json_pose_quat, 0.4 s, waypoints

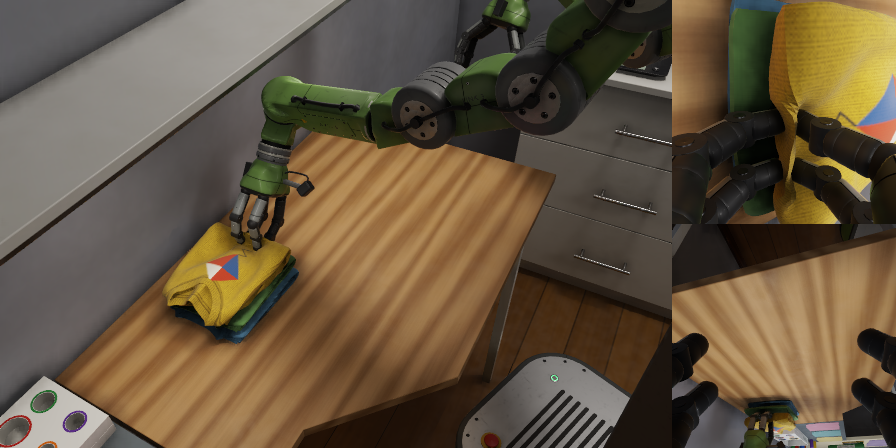R 512 -166 181, -4 53 -85, -100 -8 0, 95, tips 18 -56 147, 18 55 147, -18 55 147, -18 -55 147. L 539 434 57, -18 54 -82, -26 78 57, 0, tips 18 9 144, 18 -6 142, -18 -6 143, -18 10 145. Base. Camera -162 801 802, 57 -46 -68, -65 -75 -4
{"right": {"position": [0.512, -0.166, 0.181], "rotation": [0.187, -0.707, 0.652, 0.201], "gripper": 0.095, "thumb": [0.018, -0.056, 0.147], "index": [0.018, 0.055, 0.147], "middle": [-0.018, 0.055, 0.147], "ring": [-0.018, -0.055, 0.147]}, "left": {"position": [0.539, 0.434, 0.057], "rotation": [0.049, 0.155, -0.941, -0.297], "gripper": 0.000, "thumb": [0.018, 0.009, 0.144], "index": [0.018, -0.006, 0.142], "middle": [-0.018, -0.006, 0.143], "ring": [-0.018, 0.010, 0.145]}, "base": [0.000, 0.000, 0.000]}

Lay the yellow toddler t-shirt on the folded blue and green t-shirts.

{"right": {"rotation": [0.187, -0.708, 0.651, 0.201], "index": [0.018, 0.054, 0.147]}, "left": {"position": [0.541, 0.429, 0.055], "rotation": [0.049, 0.155, -0.941, -0.296], "thumb": [0.019, -0.018, 0.127], "index": [0.018, 0.028, 0.118], "middle": [-0.018, 0.030, 0.117], "ring": [-0.018, -0.030, 0.116]}}
